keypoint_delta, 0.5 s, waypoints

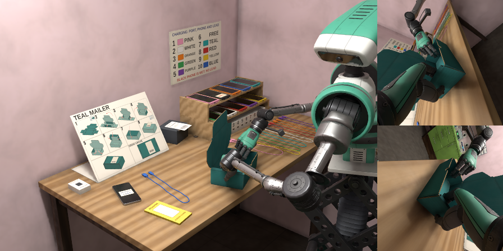R 217 892 1782, -41 90 14, -39 -3 -92, 14, tips 14 33 122, 23 62 123, 6 63 123, -10 44 55, -22 42 51. L 136 880 1583, -30 89 34, -42 19 -89, 9, tips 16 -42 121, 23 -67 126, 6 -66 125, -10 -42 58, -22 -41 53. Base. Camera 921, -1 38 93, 100 2 0

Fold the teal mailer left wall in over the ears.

R500509503502502494506502503t500501500i500499500m500500500r500500502l501500501 L505510514491500479481508465t501495497i499511497m500509496r500500498l500499498 B500500500
